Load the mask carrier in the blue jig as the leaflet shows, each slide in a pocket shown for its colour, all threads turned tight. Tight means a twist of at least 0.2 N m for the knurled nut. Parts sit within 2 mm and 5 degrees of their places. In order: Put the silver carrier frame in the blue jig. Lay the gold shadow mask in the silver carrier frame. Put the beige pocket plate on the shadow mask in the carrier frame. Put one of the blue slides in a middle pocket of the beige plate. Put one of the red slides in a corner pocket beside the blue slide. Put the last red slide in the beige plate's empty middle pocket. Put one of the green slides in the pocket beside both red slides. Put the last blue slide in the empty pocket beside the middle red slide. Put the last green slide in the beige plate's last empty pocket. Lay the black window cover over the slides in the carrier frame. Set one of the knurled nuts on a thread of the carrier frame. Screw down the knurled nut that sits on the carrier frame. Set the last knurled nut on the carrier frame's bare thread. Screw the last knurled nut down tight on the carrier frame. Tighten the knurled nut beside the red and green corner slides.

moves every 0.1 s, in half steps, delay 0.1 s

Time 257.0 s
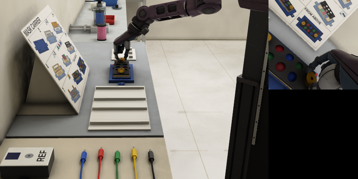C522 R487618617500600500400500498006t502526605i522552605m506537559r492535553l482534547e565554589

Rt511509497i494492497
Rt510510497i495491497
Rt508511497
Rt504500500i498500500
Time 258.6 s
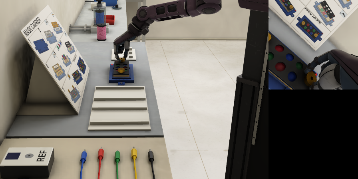C522 R487619617500600500400500498002t499529605i525550605m506537559r492535553l482534547e565554589

Rt509506499i495494497
Rt509506498i495494497
Rt509507498i494494497
Rt510508498i495493497
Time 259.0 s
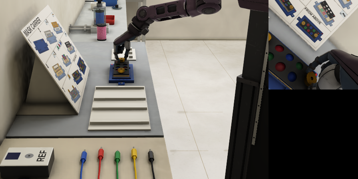C522 R487619617500600500400500498006t503526605i522552605m506537559r492535553l482534547e565554589

Ri495492497
Rt508509497i496492497
hold
Rt500499499i499502499
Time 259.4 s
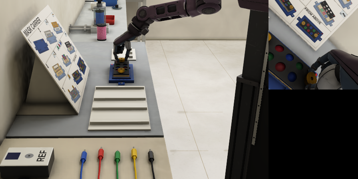C522 R487619617500600500400500498010t508523605i517555606m506537559r492535553l482534547e565554589

Rt499496500i501504500
R500498498t497496500
Rt495498500i504501500
Rt492502500i508498500
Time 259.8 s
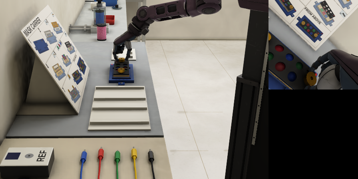C522 R487619618500600500400500498016t507520604i518559605m506537559r492535553l482534547e565554589

Rt490506500i509495500
Rt493507500i507494500
Rt499508499i502493499
Rt505510499i496491498
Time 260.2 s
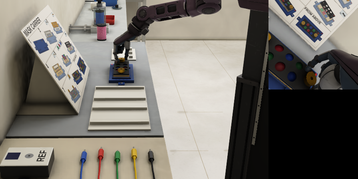C522 R487619618500600500400500498008t497525605i527554605m506537559r492535553l482534547e565554589

Rt509511499i494489497
Rt509506500i495492498
Ri496493498
hold
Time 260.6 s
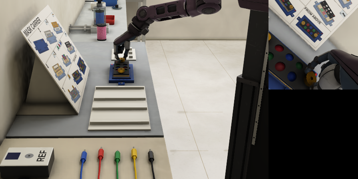C522 R487619618500600500400500498002t500529604i525550605m506537559r492535553l482534547e565554589

Rt508506500i496493498
hold
Ri496493498
Rt508507499
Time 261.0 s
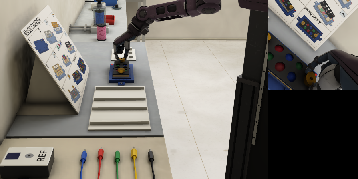C522 R487619618500600500400500498004t501527605i524551605m506537559r492535553l482534547e565554589

hold
Ri496493497
Rt506509498i497492497
Rt502504499i499497498
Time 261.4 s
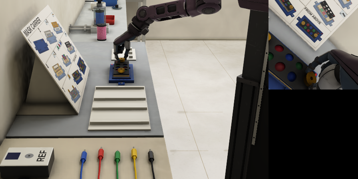C522 R487619618500600500400500498005t501527604i523551606m506537559r492535553l482534547e565554589

Rt498499500i503502500
Rt497497500i503504500
Rt500495500i500505500
Rt505494500i494506500
Rt510494500i489506500
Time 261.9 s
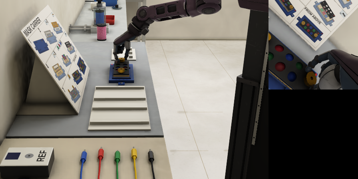C522 R487619618500600500400500498009t499524604i526555605m506537559r492535553l482534547e565554589

Rt511496500i489504500
Rt500501500i501500500
Rt504499500i497500500m500499503r500500502l500500501
Rt503499500i497500500l501499503
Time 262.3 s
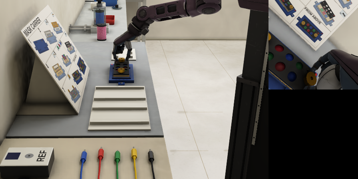C522 R487619618500600500400500498017t509519604i515561605m506537559r492535553l482534547e565554589

Rt505507500i495499500r500499503
Rt502506500i498496500
Rt501505500l500500501
Rt501499500
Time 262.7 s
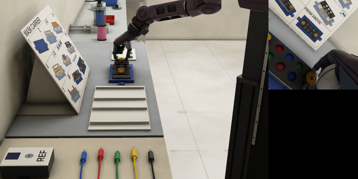C522 R487619618500600500400500498013t512523605i513559605m506536562r492534556l482533550e565554589

Rt501505499i501496499r500500499
Rt501510498i501491498m500500498r500500497l500500498
Rt501510497m500500497l501500498
Rt501510497i501491498
Rm500500497r500500498l501500498
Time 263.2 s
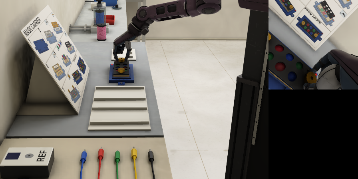C522 R487619618500600500400500498011t513524604i513558605m506536560r492533553l482533548e565554589

Rt500508498i501492498m500500497r500500498
Rt500505499i501495499r500500498l500500498
Ri500496499m500500498r500501498
Rt500505499l500501499
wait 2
Rm500500501
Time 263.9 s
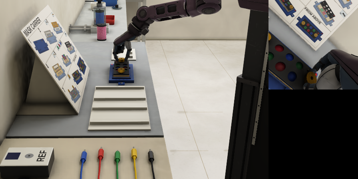C522 R487619618500600500400500498011t512523604i512558605m506536557r492534550l482534546e565554589

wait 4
Ri501495499m500500501r500500501l500500501
Rt500496500i500504500m500500502r500500502
Rt499495500i501505500m500500503l500500502
Rt494497500i506503500r500500502
Rt488501500i511499500m500500502r500500502l500500502
Rt485506500i514494500m500500502
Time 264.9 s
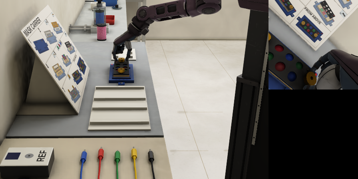C522 R487619618500600500400500498017t509520604i516562605m506536560r492534553l482534548e565554589

Rt489508500i510493500r500500502
Rt497509500i503492500l501500501
Rt505511499i496490498
Rt509511499i494489497m500500501
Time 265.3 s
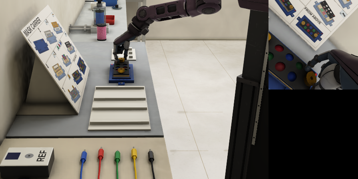C522 R487619618500600500400500498005t497528605i527554605m506536561r492534555l482534549e565554589

Rt509506500i495493498r500500501l500500501
Rt509505500
Rt509505499i495495498
Rt510505499i495495498
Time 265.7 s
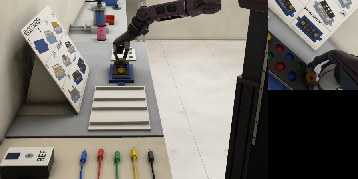C522 R487619618500600500400500498003t500529605i524552605m506536562r492534556l482534550e565554589

Rt511506498i494495498
Rt511507498i493494498m500501501
Rt511508497
Rt511509497i495492497
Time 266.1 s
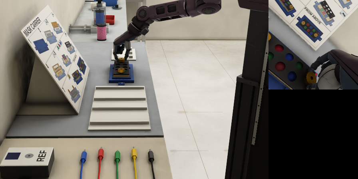C522 R487619618500600500400500498009t506525605i517556605m506537563r492534556l482534550e565554589

Ri497491498
Rt505499500i497502500
Rt502496500i498505500
Rt501495500i499506500
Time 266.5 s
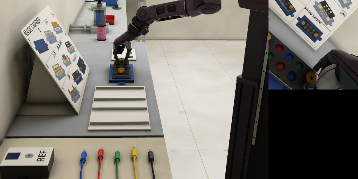C522 R487619618500600500400500498012t513523605i512558605m506537563r492534556l482534550e565554589

Rt496497500i503504500
Rt490500500i510500500
Rt485505500i515495500
Rt486507499i514493499
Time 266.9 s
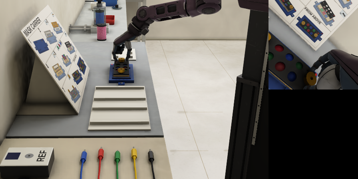C522 R487619618500600500400500498017t507520605i518562606m506537563r492534556l482534550e565554589

Rt493509499i507492499
Rt501510500i499491499
Rt507511499i494489498
Rt510507500i494491498
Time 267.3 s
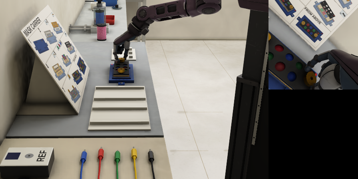C522 R487619618500600500400500498003t498529605i527552605m506537563r492534556l482534550e565554589

Ri495494499
Ri495495498
Rt509505499i495495498
Rt510506498i494495497
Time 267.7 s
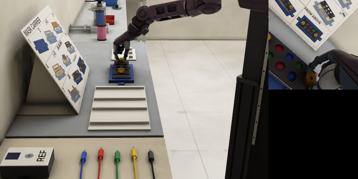C522 R487619618500600500400500498004t501528605i523553605m506537563r492534556l482534550e565554589

Rt511507498i494494498
Rt511508497i493494497
Rt510509497i494493498
Rt509510497
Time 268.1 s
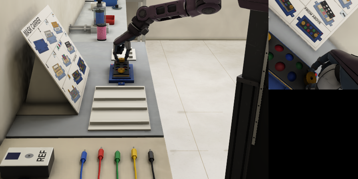C522 R487619618500600500400500498010t508525605i516556605m506537563r492534556l482534550e565554589

Rt505499500i497501501
Rt503497500i499503500
Rt502495500i499505500
Rt499496500i501504500
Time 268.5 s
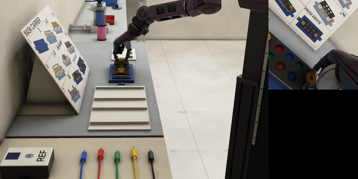C522 R487619618500600500400500498013t513522605i512559605m506537563r492534556l482534550e565554589

Rt492498500i506502500
Rt486503500i513497500
Rt484507500i515494500
Rt489508499i510492499
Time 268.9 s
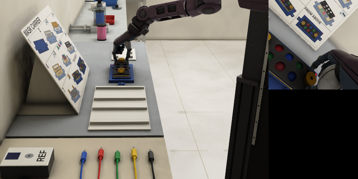C522 R487619618500600500400500498017t507520605i518562606m506537563r492534556l482534550e565554589

Rt498509500i502492499
Rt506511500i496490498
Rt509511499i494489498
Rt509507500i495493499
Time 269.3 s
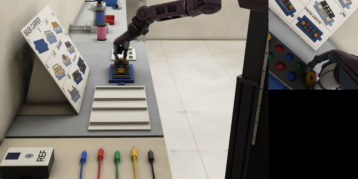C522 R487619618500600500400500498002t499529605i526551605m506537563r492534556l482534550e565554589

Rt509505499i495495498
Rt510505499i495495498
Rt510506498i494495497
Rt511507498i494494498
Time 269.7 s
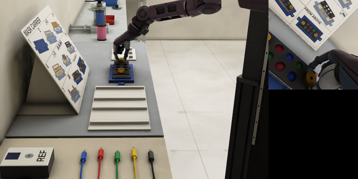C522 R487619618500600500400500498005t501528605i523553605m506537563r492534556l482534550e565554589

Rt511507497i494494497
Rt510509497i494493497
Rt509510497i495492498
Rt508510497
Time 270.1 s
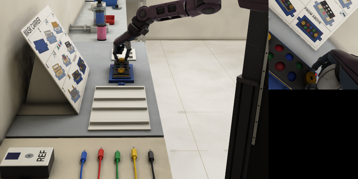C522 R487619618500600500400500498010t509524605i515557605m506537563r492534556l482534550e565554589

Rt504498500i498503501
Rt503495500i499505500
Rt501495500i499505500
Rt495497500i504503500
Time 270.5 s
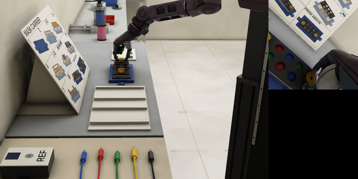C522 R487619618500600500400500498015t514521605i512560606m506537563r492534556l482534550e565554589

Rt488501500i511500500
Rt484506500i515495500
Rt486508499i513493499
Rt495509499i506492499
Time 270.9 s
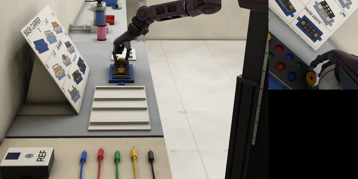C522 R487619618500600500400500498014t500522605i524560606m506537563r492534556l482534550e565554589

Rt504510500i498490499
Rt509511500i494489498
Rt509507500i494492498
Rt508506499
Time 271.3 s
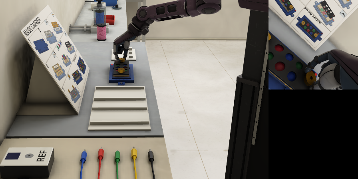C522 R487619618500600500400500498002t499529605i526551605m506537563r492534556l482534550e565554589

Rt509505499i495495498
Rt510506499i495495498
Rt510506499i494495498
Rt511507498i494495498
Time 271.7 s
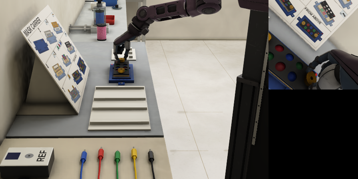C522 R487619617500600500400500498005t502527605i523553605m506537563r492534556l482534550e565554589

Rt511508497i494494497
Ri494493497
Rt509509497
Rt504499500i496502500
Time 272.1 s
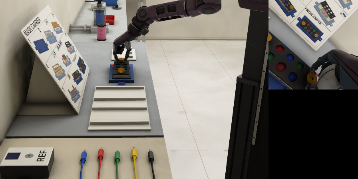C522 R487619617500600500400500498010t508524604i516556605m506537563r492534556l482534550e565554589

Rt503496500i498505500
Rt501495500i499506500
Rt498496500i503504500
Rt492500500i508500500
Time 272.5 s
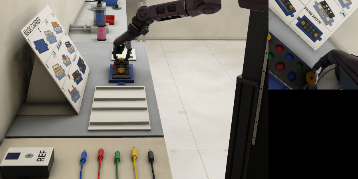C522 R487619618500600500400500498017t511520605i513562605m506537563r492534556l482534550e565554589

Rt487504500i512496500
Rt487507500i513493500
Rt492508500i507493500
Rt501510499i500491499
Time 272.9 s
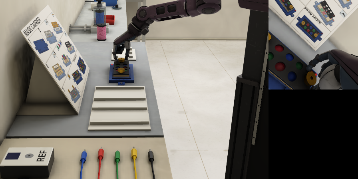C522 R487619618500600500400500498012t497523605i527558605m506537563r492534556l482534550e565554589

Rt507511499i494489498
Rt509511499i494489497
Rt509506500i496494498
hold
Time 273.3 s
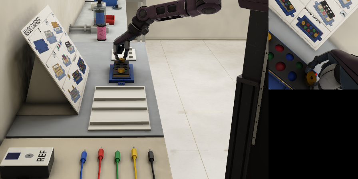C522 R487619618500600500400500498002t499530604i525551605m506537563r492534556l482534550e565554589

hold
Ri496494498
Rt508506499
Rt509506499i496495498
Ri496494498
Ri496494498
hold
Rt500497500i501503500
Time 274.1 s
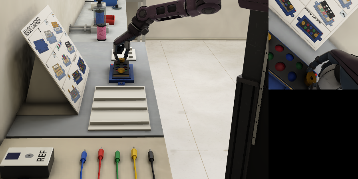C522 R487619618500600500400500498005t501528604i522553605m506537563r492534556l482534550e565554589

Rt499495500i503505500
Rt498496500i503505500
Rt497499500i503502500
Rt496501500i504499500
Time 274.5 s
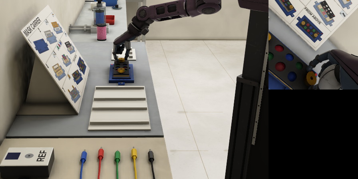C522 R487619618500600500400500498012t500524604i525558605m506537563r492534556l482534550e565554589

Rt496503500i504497500
Rt498504500i503496500
Rt502506500i499495500
Rt507509500i495492499
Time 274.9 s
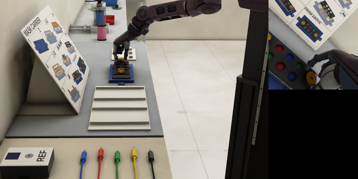C522 R487619618500600500400500498007t496526604i529555605m506537563r492534556l482534550e565554589

Rt509510499i493490497
Rt509506500i495493498
hold
hold
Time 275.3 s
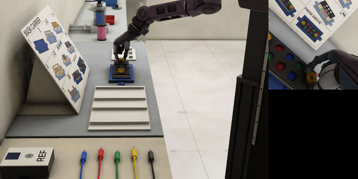C522 R487619618500600500400500498002t500530605i525551605m506537563r492534556l482534550e565554589

hold
Ri496494498
Rt507506499
hold
Rt508506499i497494498
hold
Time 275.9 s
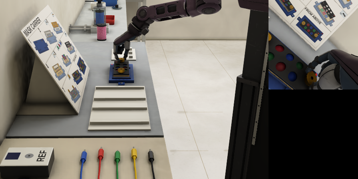C522 R487619617500600500400500498003t500529604i524552605m506537563r492534556l482534550e565554589

Rt505508499
Rt501503500i500499499
Rt497498500i503504500
Rt497496500i503505500
Rt501494500i499507500
Rt507493500i493507500
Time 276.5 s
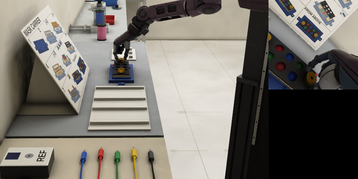C522 R487619617500600500400500498006t499527604i525554605m506537563r492534556l482534550e565554589

Rt512494500i489506500
Rt512496500i489504500
Rt499500500i500499500
Rt503498500i497499500m499499499
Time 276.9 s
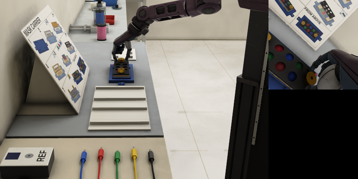C522 R487619618500600500400500498017t509520605i516563605m506537563r492534556l482534550e565554589

Rt503498500l500499500
Rt505497500i497500501
Rt502495500i499504501m500500503
Rt501489501i502513502m499503518
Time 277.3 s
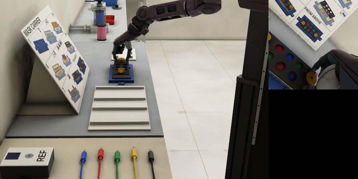C522 R487619618500600500400500498019t512518605i514562605m505537562r492534556l482533550e565554589

Rt500481501i504521500m499521536
Rt500478499m500541537
Rt501485499i502512498m501549525
Rt500489497i503508498m501537510
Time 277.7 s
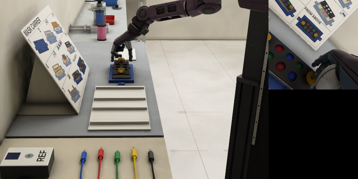C522 R487619618500600500400500498053t512500606i517581606m504551595r492534556l482533550e565554589

Rm501529503
Rt500497499m500509499
Rm500503500
R503498496500498500500t500509501i500495501m500493500
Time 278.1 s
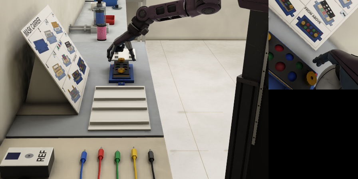C522 R486619618500600500400500498080t513490603i520589604m505590605r492534556l482533550e565554589

R503498496500484500500t500516501i500488501m500487500
R498498498500468500500t500515501i500487501
R498496498500450500500t500512500i500489500m500488500
R500496498500440500500t500513500i500490500m500488500
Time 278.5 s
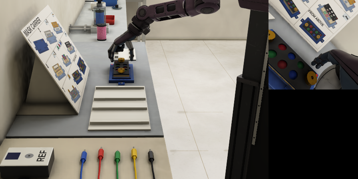C522 R487619618500600500401500487063t513503605i520578606m505579605r492534556l482533550e563554590

R500496498500436500500t500507500i500490500m500488500
R499496496500438500500t500506500i500490500m500490500
R499496496500450500500t500503500i500495500m500495500
R501496496500464500500t500501500i500499500m500499500
